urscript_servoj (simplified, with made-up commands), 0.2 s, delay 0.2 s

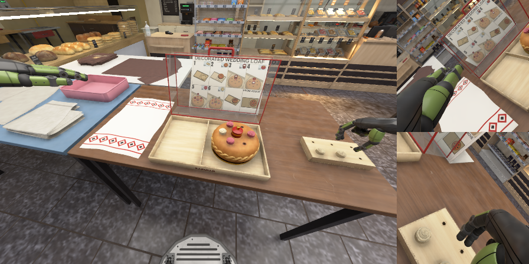R joints 58 92 -53 82 107 -62 -29, 429 -567 103, 0 1 -100, 97 26 0, 44, tips 15 18 124, 24 77 125, 6 76 126, -10 40 66, -21 39 59. L joints 83 88 -37 116 109 -84 6, 358 338 304, 16 -9 -98, -86 48 -18, 29, tips 55 -104 74, 27 -144 96, 4 -153 102, -18 -145 97, -40 -125 83. Torso joints 346. Base. Camera 101 -1 479, 72 0 -70, 0 -100 0
right: servoj([1.0137, 1.6092, -0.9266, 1.4233, 1.8748, -1.0857, -0.4975])
right: rq_move(139)
right: set_thumb([0.015, 0.018, 0.124])
right: set_index([0.024, 0.077, 0.125])
right: set_middle([0.006, 0.076, 0.126])
right: set_ring([-0.010, 0.040, 0.066])
right: set_little([-0.021, 0.039, 0.059])
left: servoj([1.4564, 1.5433, -0.6378, 2.0298, 1.9049, -1.4615, 0.1087])
left: rq_move(177)
left: set_thumb([0.055, -0.104, 0.074])
left: set_index([0.027, -0.144, 0.096])
left: set_middle([0.004, -0.153, 0.102])
left: set_ring([-0.018, -0.145, 0.097])
left: set_little([-0.040, -0.125, 0.083])
set_torso([0.346])
set_base([0.000, 0.000, 0.0000])

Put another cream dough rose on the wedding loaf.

right: servoj([0.9766, 1.6498, -0.9703, 1.4436, 1.8860, -0.9962, -0.4681])
right: set_thumb([0.015, 0.017, 0.124])
right: set_middle([0.006, 0.076, 0.125])
right: set_ring([-0.010, 0.040, 0.065])
left: rq_move(178)
left: set_ring([-0.017, -0.144, 0.098])
left: set_little([-0.040, -0.125, 0.084])
set_base([0.000, 0.000, -0.0001])
